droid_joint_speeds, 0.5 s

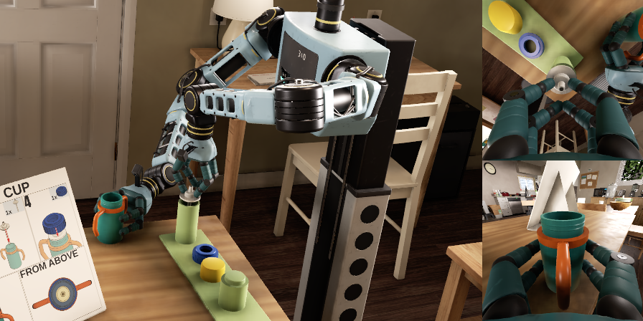R joints 45 17 -90 67 92 26 55, 578 73 50, 73 68 -11, 68 -73 1, 52, tips 19 -34 130, 19 34 131, -19 35 131, -19 -35 131. L joints 101 39 -112 118 -90 72 32, 395 109 142, 0 -1 -100, 70 -71 1, 17, tips 19 15 130, 19 -19 131, -19 -5 127, -19 6 126. Torso joints 751. Base. Camera 948 1588 965, -37 -83 -43, -93 36 12

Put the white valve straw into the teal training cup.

[0.00, 0.00, 0.00, 0.00, 0.00, 0.00, 0.01, 0.66, 0.000, 0.000, 0.000, 0.000, 0.000, 0.000, 0.000, 0.000, 0.000, 0.000, 0.000, 0.000, 0.27, 0.00, 0.30, -0.12, 0.42, 0.36, -0.13, 0.98, 0.000, 0.000, 0.000, 0.000, -0.001, 0.002, 0.000, 0.000, 0.000, 0.000, 0.000, 0.000, 0.000, 0.000, 0.000, 0.000]
